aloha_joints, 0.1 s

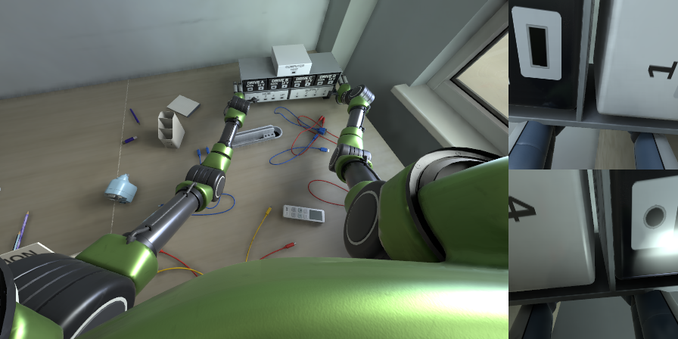R joints 35 43 53 30 -55 -39, 828 -601 823, 100 -7 -1, 0 -3 100, 0, tips 0 -10 145, 12 7 146, -12 9 147. L joints -27 43 54 -20 -50 28, 871 -98 826, 99 -11 -1, -1 -2 -100, 0, tips 0 11 145, 12 -4 145, -12 -9 147. Torso joints 409. Base. Head -12 62. Camera 111 -20 1394, 45 -9 -89, -21 -98 0
[-0.477, 0.757, 0.936, -0.347, -0.880, 0.486, 0.00, 0.000, 0.011, 0.145, 0.012, -0.004, 0.145, -0.012, -0.009, 0.147, 0.616, 0.757, 0.929, 0.532, -0.962, -0.677, 0.00, 0.000, -0.010, 0.145, 0.012, 0.007, 0.146, -0.012, 0.009, 0.147, 0.409, 0.000, 0.000, 0.000, -0.211, 1.081]

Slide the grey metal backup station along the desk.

[-0.523, 0.740, 1.017, -0.388, -0.950, 0.504, 0.05, 0.000, 0.011, 0.145, 0.012, -0.018, 0.147, -0.012, -0.009, 0.147, 0.595, 0.695, 1.071, 0.474, -1.009, -0.621, 0.07, 0.000, -0.010, 0.145, 0.012, 0.023, 0.149, -0.012, 0.008, 0.147, 0.410, 0.000, 0.000, 0.000, -0.214, 1.080]
